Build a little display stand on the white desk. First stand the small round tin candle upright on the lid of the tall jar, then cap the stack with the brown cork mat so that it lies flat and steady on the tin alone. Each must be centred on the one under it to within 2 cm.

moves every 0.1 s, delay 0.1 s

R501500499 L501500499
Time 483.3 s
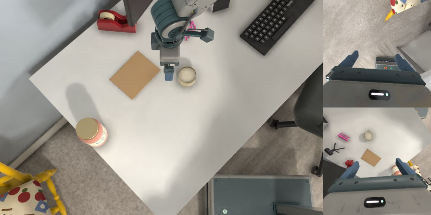C576 R509708334500600500499500400110e568587351 L446767149500600500501500600110e535701148

R503500505500502501500
R505499513500505502500
R509500526499510503500
R513502537498515504500 L501500500
R516507544497520504500
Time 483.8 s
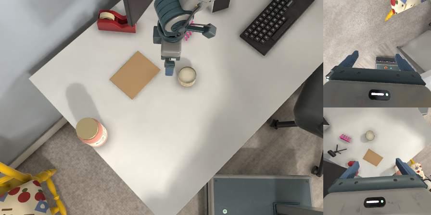C576 R510708339498600499493499400110e574591355 L445767149500600500501500600110e535701148

R517513545497522504500
R516519541497522503500
R514522534497521502500
R512525529497520501500e545579511
R513530525497521500500e532568505
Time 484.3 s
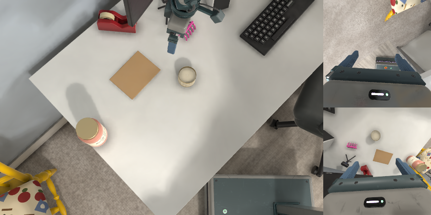C576 R516714356493600496465494407110e599616369 L446767149500600500501500600110e535701148

R513536524496522499500e528568500
R513541522496523498500
R513546517495523497500
R512550511494523495500
R512553505494522494500
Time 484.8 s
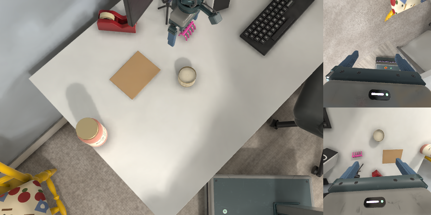C576 R520729366493599492438489422110e611646369 L445767149500600500501500600110e535701148

R511556497493521492500
R511558490493520491500
R510559482492520489500
R509560475491519488500
R507557468491517488500
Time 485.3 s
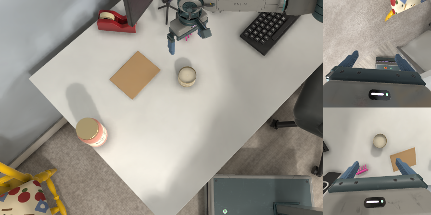C576 R525751364501598482417491445110e612677359 L445767149500600500501500600110e535701148

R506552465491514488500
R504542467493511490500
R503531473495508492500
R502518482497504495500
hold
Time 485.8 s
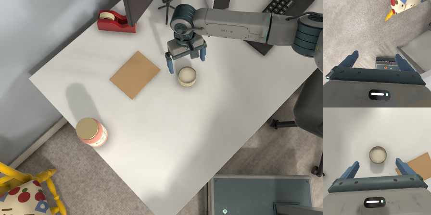C576 R526769352512595471408499461110e606697345 L445767149500600500501500600110e535701148

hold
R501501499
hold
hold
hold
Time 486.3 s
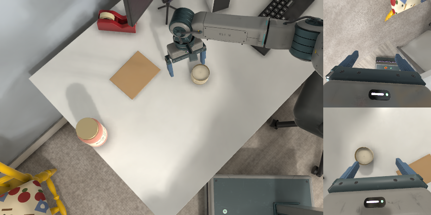C576 R527770351513594470408500461110e605699343 L445767149500600500501500600110e535701148

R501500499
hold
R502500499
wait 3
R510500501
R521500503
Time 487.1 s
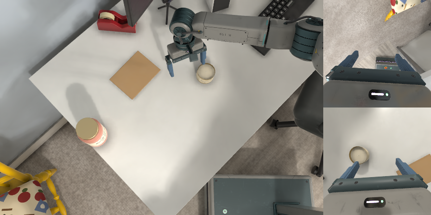C576 R527770351513594470408500461110e605699343 L445767149500600500501500600110e535701148

R536500505500501500500
R545502506
R544511504
R536521500
R523532495
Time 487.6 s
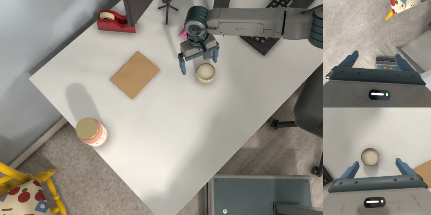C576 R539771353512595470408500462110e616691350 L446767149500600500501500600110e535701148

R513537492
R507536491
R505530492
R503520495
hold
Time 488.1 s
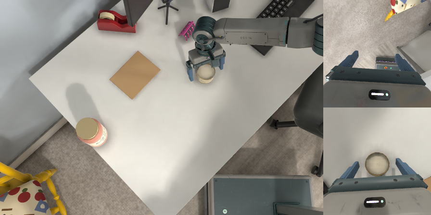C576 R545784350513594469407500462110e619697344 L445767149500600500501500600110e535701148

hold
R501501499500500500460
R501500499500500500460
R501500499500500500460
R501500499500500500460
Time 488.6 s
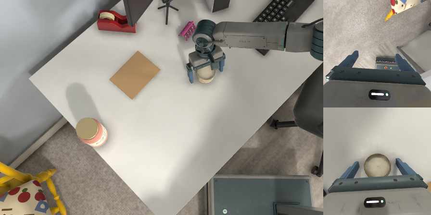C576 R546787350513594469408500462106e618699343 L445767149500600500501500600110e535701148

R501500499500500500465
hold
hold
hold
hold
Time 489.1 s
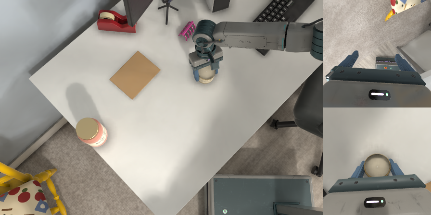C576 R546787350513594469408500462065e618699343 L445767149500600500501500600110e535701148

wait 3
R500489499500502500500
R497477498500503500500
R485464491500506500500
R471458483500508500500
R457460474500509500500
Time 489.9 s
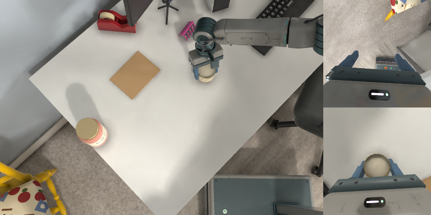C576 R544781349512594469406500465065e619696346 L445767149500600500501500600110e535701148

R447464468500510500500
R442469465500510500500
R439470464500511501500
R439471464500511501500
R439471464500511501500
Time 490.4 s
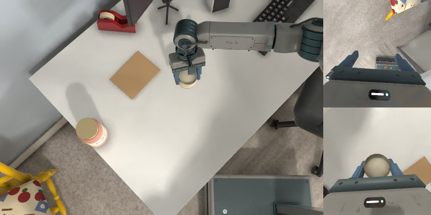C576 R524767338508594468403501478065e608700342 L445767149500600500501500600110e535701148

R439470464500510501500
R438470464500510500500
R438471464500510500500
R438471463500511500500
R439471463500511501500
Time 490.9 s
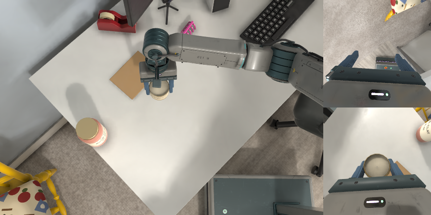C576 R499756324503594467400500492065e588709329 L445767149500600500501500600110e535701148

R439471463500511501500
R438473463500511501500
R437476463500511500500
R436482462500510500500
R435488462501510500500
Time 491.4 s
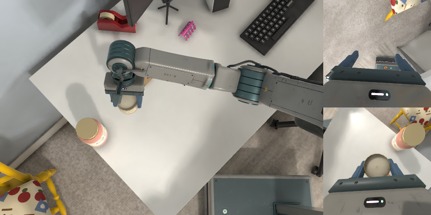C576 R474745309498594467400500508065e564709314 L445767149500600500501500600110e535701148

R437495462501510501500
R440501464501510501500
R451504470501508501500
R463505478500506501500
R478504487500504501500
